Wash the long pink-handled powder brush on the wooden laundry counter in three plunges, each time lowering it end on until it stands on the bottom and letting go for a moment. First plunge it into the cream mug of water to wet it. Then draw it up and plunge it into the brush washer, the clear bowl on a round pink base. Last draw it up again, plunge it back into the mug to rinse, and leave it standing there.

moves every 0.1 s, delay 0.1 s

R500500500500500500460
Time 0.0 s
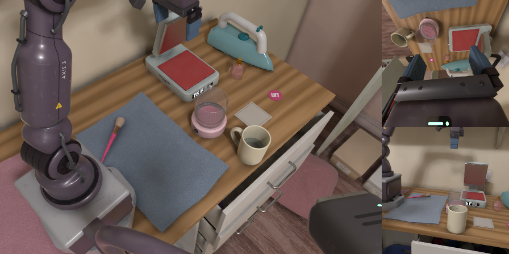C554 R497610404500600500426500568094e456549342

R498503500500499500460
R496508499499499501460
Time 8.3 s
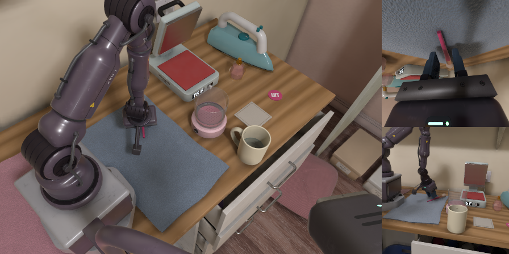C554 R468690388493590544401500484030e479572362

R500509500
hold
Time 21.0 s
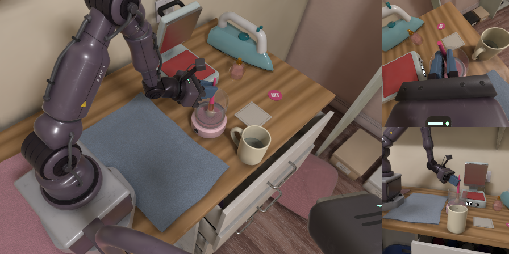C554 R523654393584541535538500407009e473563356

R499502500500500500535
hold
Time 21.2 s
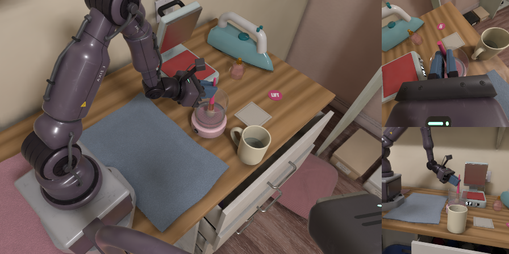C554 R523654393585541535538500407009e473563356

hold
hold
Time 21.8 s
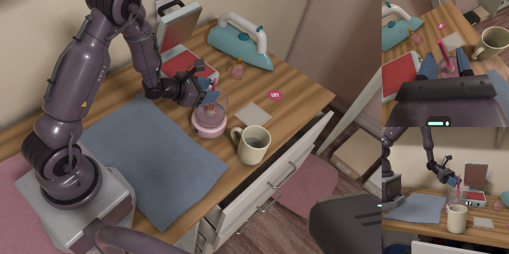C554 R523655393585541535538500407044e474563356

hold
hold
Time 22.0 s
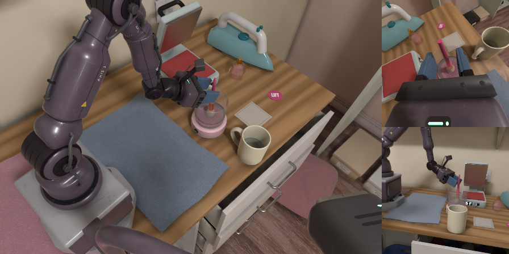C554 R523655393585541535538500407044e474563356

hold
hold
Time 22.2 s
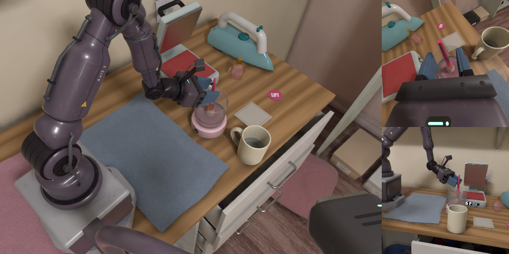C554 R523655393585541535538500407044e474563356

hold
hold
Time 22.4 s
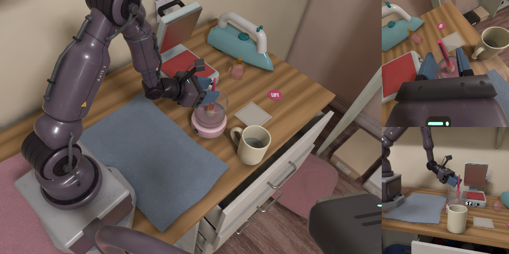C554 R523655393585541535538500407044e474563356

hold
hold
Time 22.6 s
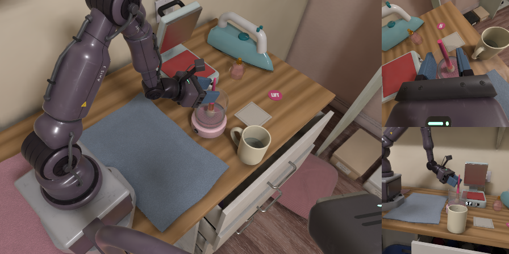C554 R523655393585541535538500407044e474563356

R500498499499500501500
R500496499498500502500
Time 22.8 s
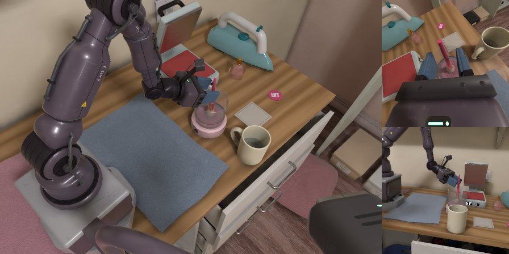C554 R523655393585541535538500407044e474563356

R500495499497500503500
R500495499497500502500
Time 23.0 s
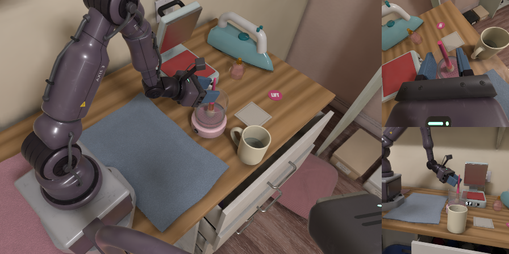C554 R523654393584543534538499407044e472561354

hold
hold
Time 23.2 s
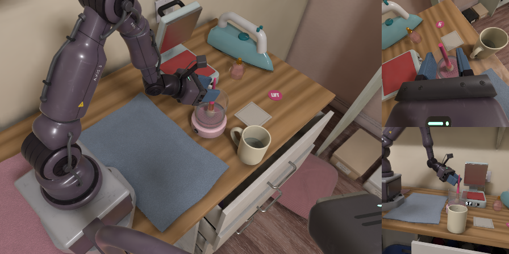C554 R523653393583545533538498408044e471560354

hold
R500500500500500500460
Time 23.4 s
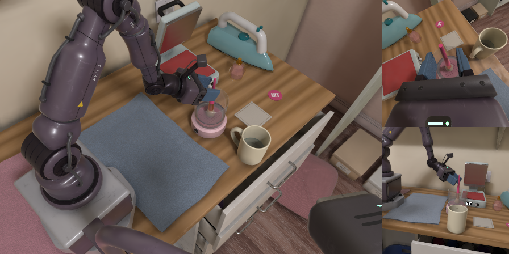C554 R523653393583545533538498408044e471560354

R500500500500500500460
R500500500500500500468
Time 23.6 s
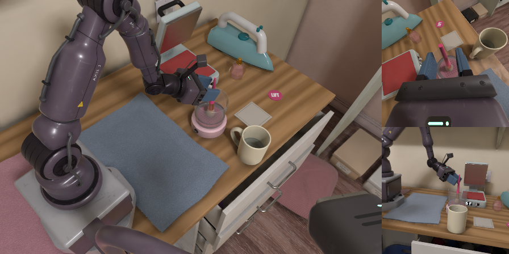C554 R523653393583545533538498408032e471560354

hold
hold
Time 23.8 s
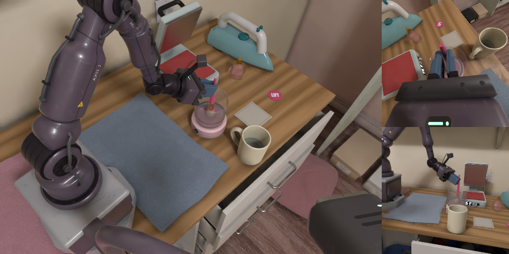C554 R523653393583545533538498408009e471560354

hold
hold
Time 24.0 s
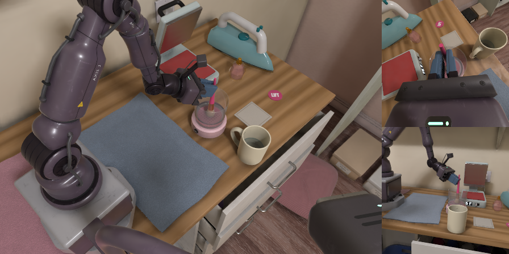C554 R523653393583545533538498408009e471560354

hold
R500494500
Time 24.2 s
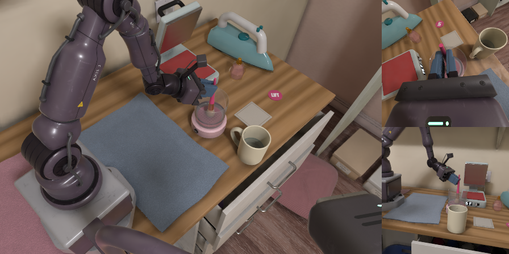C554 R523653393583545533538498408008e471560354

R500487500500502500500
R501478500500503500500
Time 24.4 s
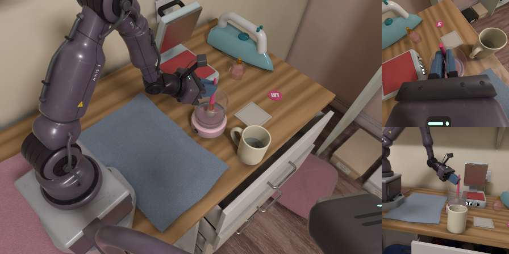C554 R523651393583545533538498407008e470558352

R501470501500504500500
R502460500501506499500
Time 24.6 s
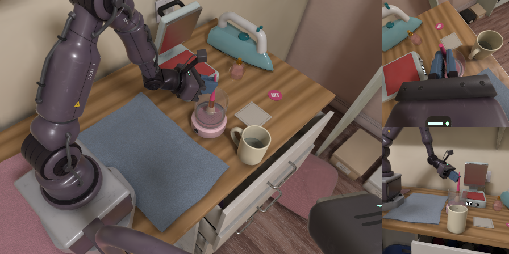C554 R523647393584545531536498407008e468557351

R506454497501508499500
R517458488501508499500
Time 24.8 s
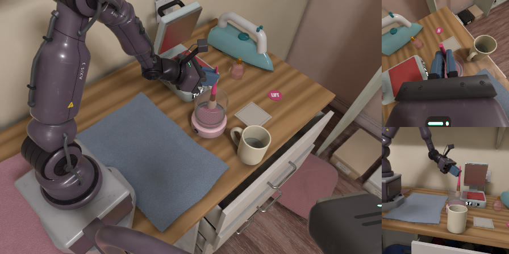C554 R524636392586544526530498405008e460551343

R528467477501508499500
R536482467501508499500
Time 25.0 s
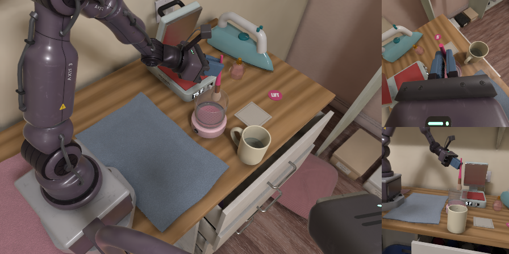C554 R526629391587544523526499403008e459549341

R539494463501508498500
R540501462500508498500
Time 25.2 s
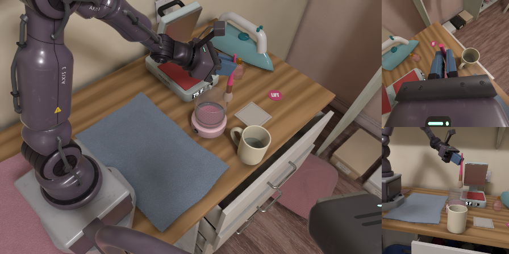C554 R534625384589543518520499402008e458548337

R538504463500508499500
R533511468501507499500
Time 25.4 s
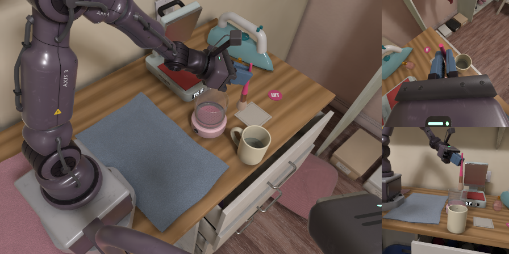C554 R543625376590542513514499401008e461549337

R526517475501506499500
R514517485500505499500
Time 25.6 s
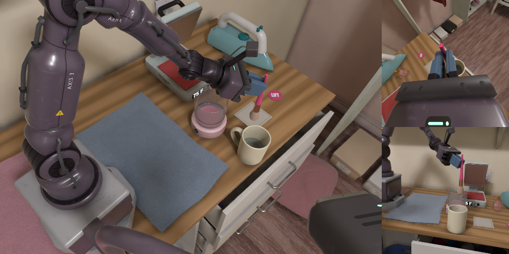C554 R551627369591541508509500400008e466550337

R505513494
R501508499500501500500
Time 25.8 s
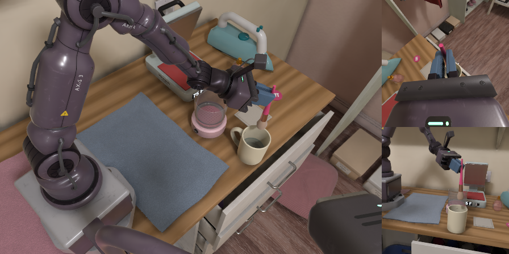C554 R554631365591540504505500400008e470552339

hold
hold
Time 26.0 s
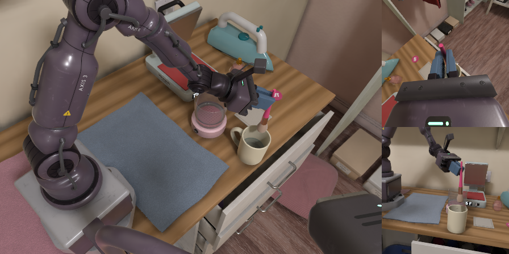C554 R555633365591540504504500400008e471553339

hold
R500504500
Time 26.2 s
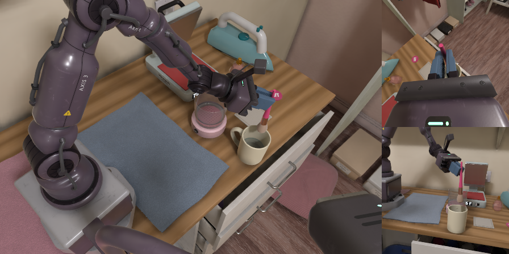C554 R555633365591540504504500400008e471553340

R500510500
R500519500500500501500
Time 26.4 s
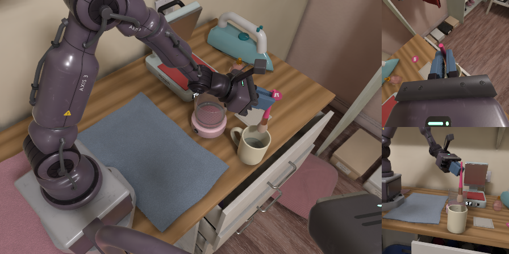C554 R555634365591540504504500400008e472554340

R500527501500500502500
R501534501500500503500
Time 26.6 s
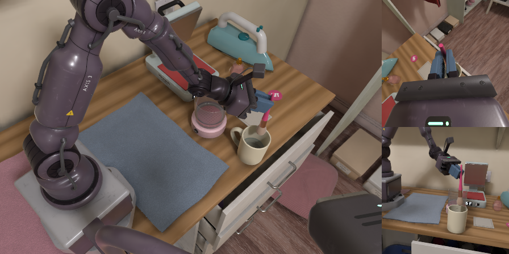C554 R555637365591541504504500400008e474555341

R501539500500500503500
R500539500
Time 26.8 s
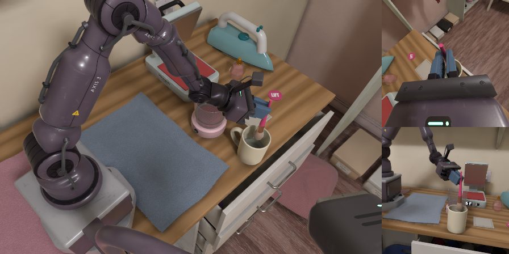C554 R555645365590543504504500400008e478559344

R499535500500500501500
R498528500
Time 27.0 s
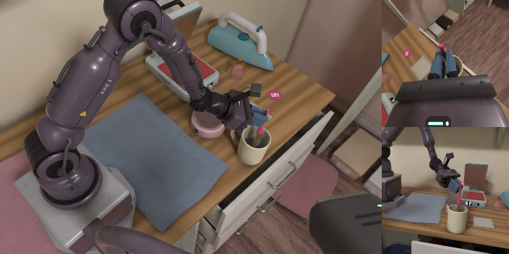C554 R555653365590544503504500400008e484564347

R498521500e513514503
R499514500
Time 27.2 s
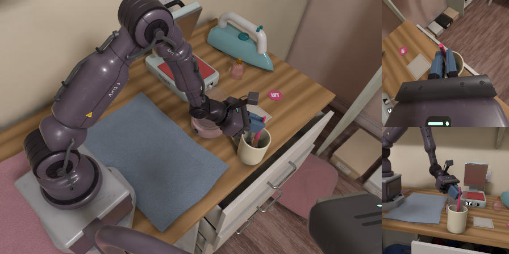C554 R555660365590544503504500400008e487568349

R500508500
R500504501
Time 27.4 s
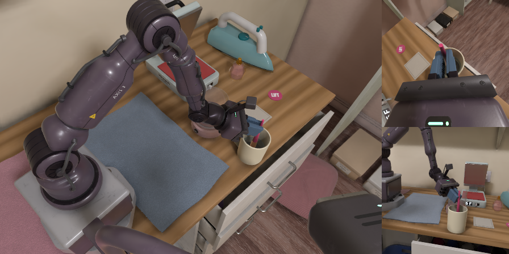C554 R555663365589544503504500400008e489571349

hold
hold
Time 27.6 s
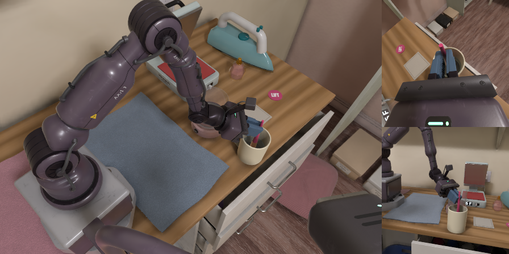C554 R555663365590544503504500400008e490571349

R499503500500500501532
hold
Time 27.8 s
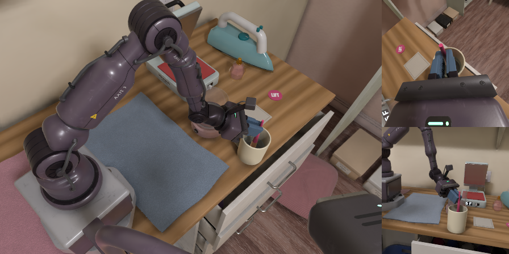C554 R555663365590544503504500400008e490571349

hold
hold
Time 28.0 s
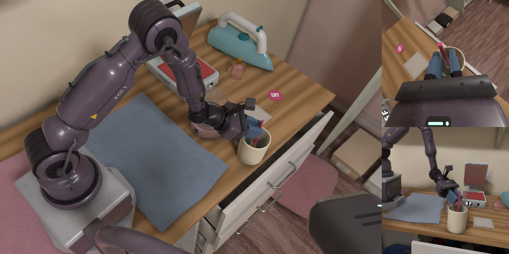C554 R554664365589545503504500400029e490572349

R500499500500500500540
R498496500500500500540
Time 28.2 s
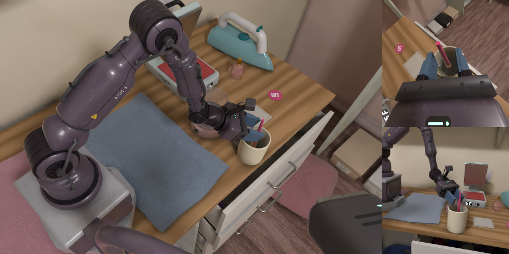C554 R554664365589545503504500400051e490572349

R496493499500500500533
R492486500
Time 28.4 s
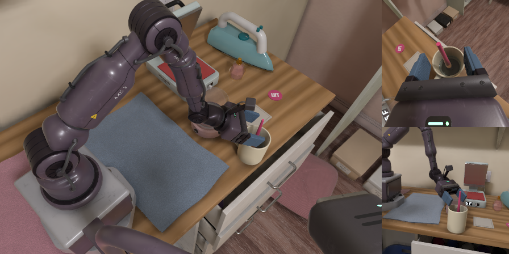C554 R554663365589545503504500400080e490571349

R487479500
R483474500
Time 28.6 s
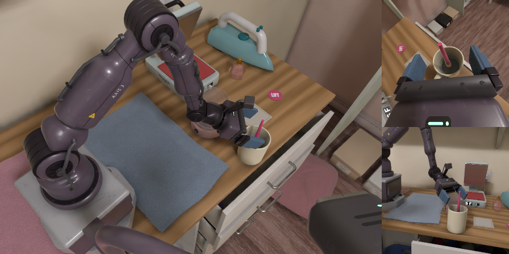C554 R552659365589545503504500400094e485566348

R482470499
R483472500
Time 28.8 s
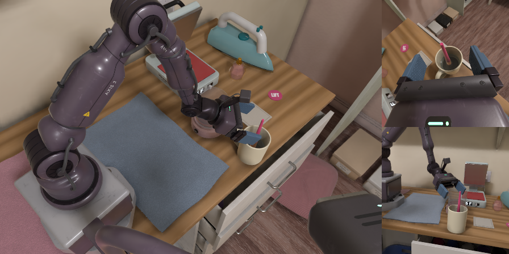C554 R549655365589545503504500400094e483564347

R486477500
R490484500
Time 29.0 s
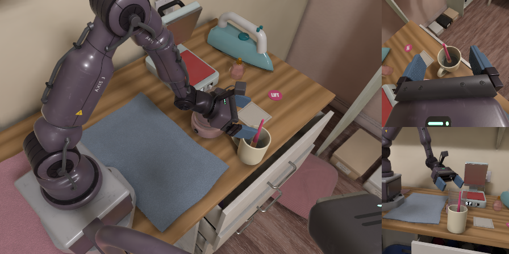C554 R545649365589545503504500400094e477558344

R494490500
hold
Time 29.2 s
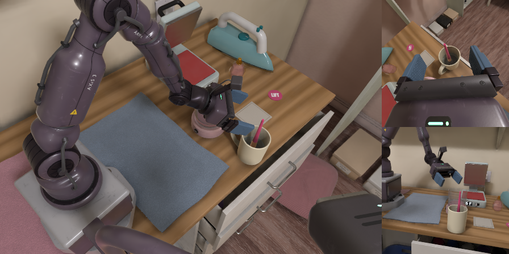C554 R543645365589545503504500400094e473556342

R500499500
hold
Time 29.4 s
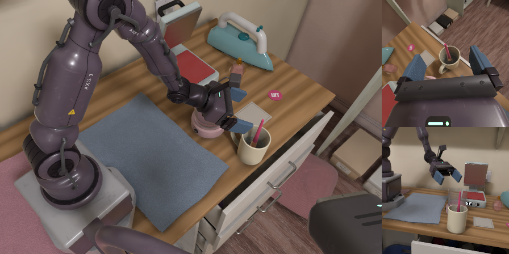C554 R542644365589545503504500400094e472555342

hold
hold
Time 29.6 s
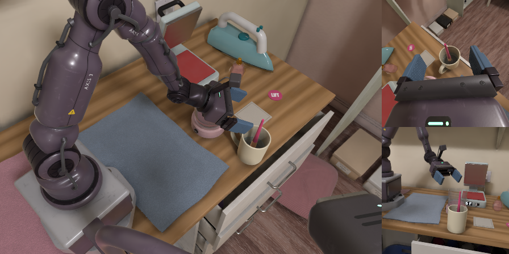C554 R542644365589545503504500400094e472555342

hold
hold
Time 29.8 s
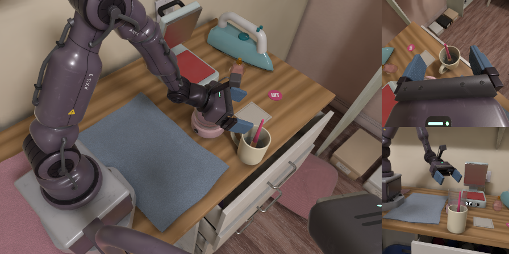C554 R542644365589545503504500400094e472555342

hold
hold
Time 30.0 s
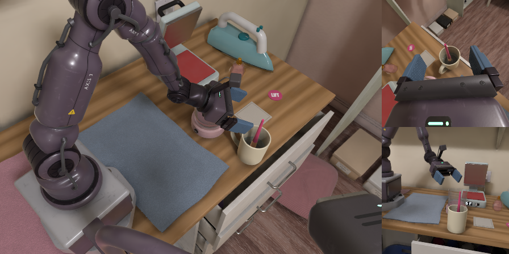C554 R542644365589545503504500400094e472555342

hold
hold
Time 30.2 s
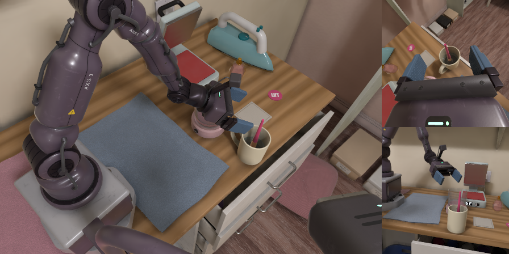C554 R542644365589545503504500400094e472555342

hold
hold
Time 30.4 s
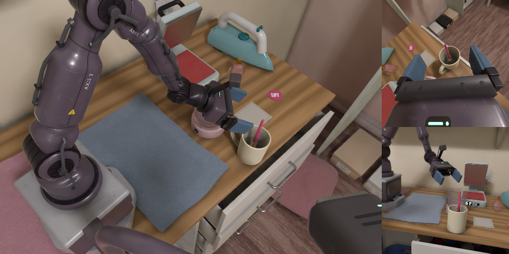C554 R542644365589545503504500400094e472555342

hold
hold
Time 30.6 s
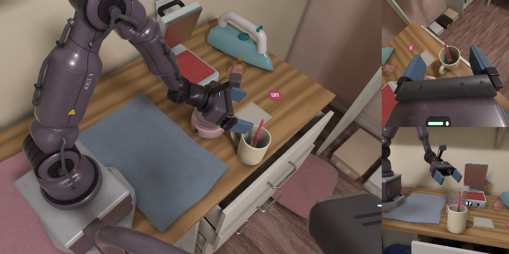C554 R542644365589545503504500400094e472555342

hold
hold
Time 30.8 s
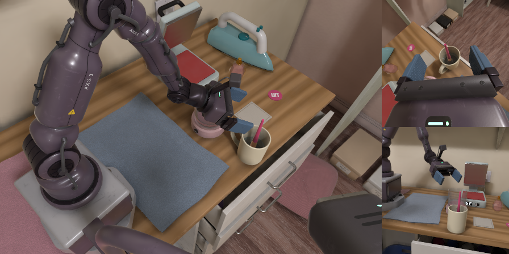C554 R542644365589545503504500400094e472555342

done
